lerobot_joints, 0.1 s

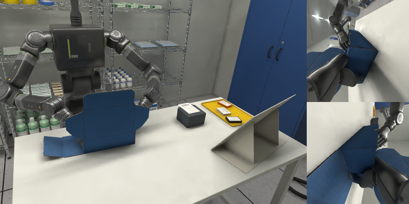R joints 35 33 -45 94 51 -42 -66, 560 -114 24, 72 -5 -69, 6 100 -1, 0, tips 16 41 123, 21 55 126, 4 53 125, -12 51 121, -27 52 109. L joints 47 36 -54 78 100 -45 -101, 564 109 32, 59 -26 -77, 22 96 -16, 11, tips 15 -36 124, 21 -62 125, 4 -61 125, -13 -60 122, -28 -61 109. Torso joints 349. Base. Camera 1401 -261 658, -77 45 -45, 47 88 6
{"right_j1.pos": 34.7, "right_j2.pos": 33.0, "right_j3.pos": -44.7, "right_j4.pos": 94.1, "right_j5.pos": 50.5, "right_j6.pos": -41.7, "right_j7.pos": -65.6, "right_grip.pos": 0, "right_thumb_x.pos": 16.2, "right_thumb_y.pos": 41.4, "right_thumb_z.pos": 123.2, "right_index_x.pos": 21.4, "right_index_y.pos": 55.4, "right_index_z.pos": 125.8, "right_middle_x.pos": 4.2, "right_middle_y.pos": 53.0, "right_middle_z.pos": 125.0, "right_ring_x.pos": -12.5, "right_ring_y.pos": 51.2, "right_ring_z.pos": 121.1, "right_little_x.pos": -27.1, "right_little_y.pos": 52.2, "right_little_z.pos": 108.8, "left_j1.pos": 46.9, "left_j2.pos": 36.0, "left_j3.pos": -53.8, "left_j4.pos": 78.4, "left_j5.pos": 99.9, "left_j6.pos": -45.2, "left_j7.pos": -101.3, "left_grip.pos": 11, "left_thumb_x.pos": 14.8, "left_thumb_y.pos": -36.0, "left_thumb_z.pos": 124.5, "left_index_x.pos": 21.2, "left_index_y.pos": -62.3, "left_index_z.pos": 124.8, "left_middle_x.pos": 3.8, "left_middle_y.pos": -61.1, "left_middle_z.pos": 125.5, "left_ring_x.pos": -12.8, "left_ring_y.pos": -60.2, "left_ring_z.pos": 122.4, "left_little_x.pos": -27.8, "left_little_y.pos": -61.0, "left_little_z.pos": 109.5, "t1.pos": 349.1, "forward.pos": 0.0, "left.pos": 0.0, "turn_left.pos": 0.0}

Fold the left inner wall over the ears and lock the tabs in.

{"right_j1.pos": 34.2, "right_j2.pos": 32.9, "right_j3.pos": -44.8, "right_j4.pos": 93.7, "right_j5.pos": 50.0, "right_j6.pos": -40.8, "right_j7.pos": -66.0, "right_grip.pos": 0, "right_thumb_x.pos": 16.7, "right_thumb_y.pos": 52.5, "right_thumb_z.pos": 119.1, "right_index_x.pos": 20.6, "right_index_y.pos": 46.6, "right_index_z.pos": 122.1, "right_middle_x.pos": 3.9, "right_middle_y.pos": 48.7, "right_middle_z.pos": 123.3, "right_ring_x.pos": -12.4, "right_ring_y.pos": 50.6, "right_ring_z.pos": 120.9, "right_little_x.pos": -27.0, "right_little_y.pos": 52.2, "right_little_z.pos": 108.8, "left_j1.pos": 46.5, "left_j2.pos": 35.8, "left_j3.pos": -53.9, "left_j4.pos": 78.2, "left_j5.pos": 99.2, "left_j6.pos": -44.2, "left_j7.pos": -101.5, "left_grip.pos": 0, "left_thumb_x.pos": 18.3, "left_thumb_y.pos": -63.6, "left_thumb_z.pos": 111.5, "left_index_x.pos": 20.1, "left_index_y.pos": -47.3, "left_index_z.pos": 119.9, "left_middle_x.pos": 4.7, "left_middle_y.pos": -52.0, "left_middle_z.pos": 121.5, "left_ring_x.pos": -12.2, "left_ring_y.pos": -55.1, "left_ring_z.pos": 120.6, "left_little_x.pos": -27.3, "left_little_y.pos": -58.6, "left_little_z.pos": 108.8, "t1.pos": 348.7, "forward.pos": 0.1, "left.pos": 0.0, "turn_left.pos": 0.0}
